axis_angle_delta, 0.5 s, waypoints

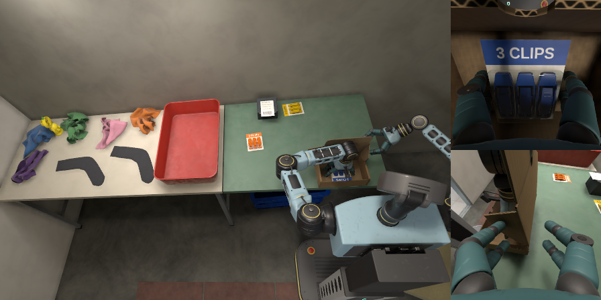R 490 -113 168, -12 81 -57, 98 18 5, 60, tips 18 -39 131, 19 37 131, -19 37 131, -19 -37 131. L 431 4 14, 0 0 -100, -2 100 0, 112, tips 18 67 131, 19 -67 131, -19 -66 131, -19 67 131. Base. Camera -209 392 1390, 50 13 -85, 1 -99 -15

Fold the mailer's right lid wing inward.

right position: 0.1 1.1 -0.1; rotation: 0.93 -0.06 -0.37 6.0; gripper: 3.7; thumb: 0.1 1.2 0.0; index: 0.0 -1.2 0.0; middle: 0.0 -1.2 0.0; ring: 0.0 1.2 0.0
left position: 0.0 0.0 -0.9; rotation: -0.35 0.89 -0.29 0.2; gripper: 10.2; thumb: 0.0 -0.3 0.1; index: 0.0 0.4 0.1; middle: 0.0 0.2 0.1; ring: 0.0 -0.6 0.3
base: 0.0 0.0 0.0
